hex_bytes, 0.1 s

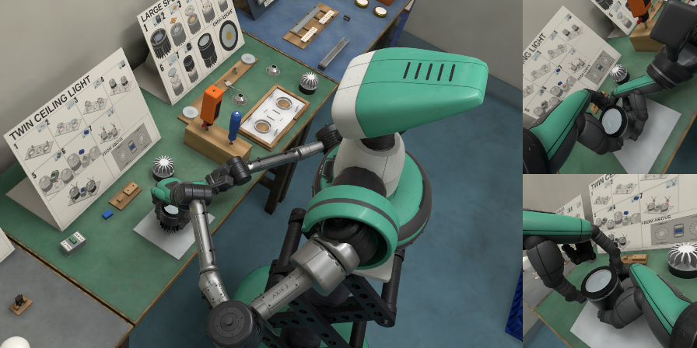R 5 1348 915, -34 52 -79, -92 0 39, 48, tips 14 14 124, 23 76 125, 6 77 125, -10 43 56, -22 42 51. L 6 1298 916, -1 100 -1, 54 0 -84, 58, tips 15 -11 124, 23 -84 125, 6 -83 125, -10 -41 58, -21 -40 52. Base. Camera 1384, 14 77 63, 98 -18 0

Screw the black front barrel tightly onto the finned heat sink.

800800800800800800A908008008008008008008008008008008008008008008008018007FA7FE808A4D8DC800800800800800800800800800800800800800800800800800800
